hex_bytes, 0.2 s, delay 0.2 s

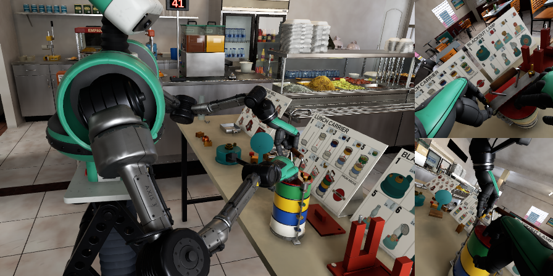R 228 452 847, 23 84 50, 60 -52 60, 29, tips 15 16 124, 15 77 125, 6 44 74, -10 40 66, -21 39 60. L 268 410 935, 3 99 -12, -100 2 -6, 2, tips 19 -34 125, 16 -59 126, 6 -44 72, -10 -40 64, -21 -39 58. Base. Camera 646, 1 35 94, 100 -2 0

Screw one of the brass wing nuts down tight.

800800800800800800D9F8008008008008008008008008008008008008008008007F78047FE7F97E7869FFF800800800800800800800800800800800800800800800800800800
